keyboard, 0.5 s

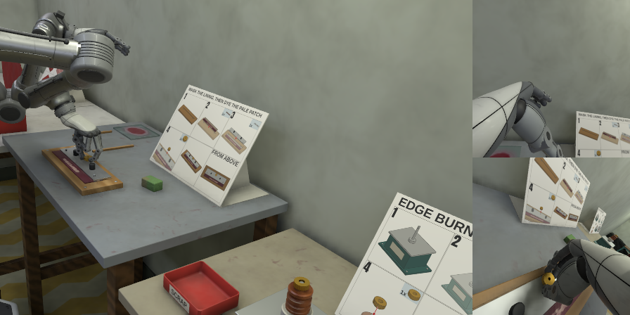R -437 514 1325, 0 100 0, 97 0 -26, 20, tips 15 31 134, 26 68 135, 7 67 135, -11 46 61. L -421 211 1568, 72 55 -42, -63 26 -73, 104, tips 9 10 133, 25 -112 135, 7 -113 135, -11 -113 131. Camera 558, 3 34 94, 100 -9 0

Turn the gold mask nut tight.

R> w1 q12 z2 thumb -1 -17 4 index 1 7 2 middle 0 4 1
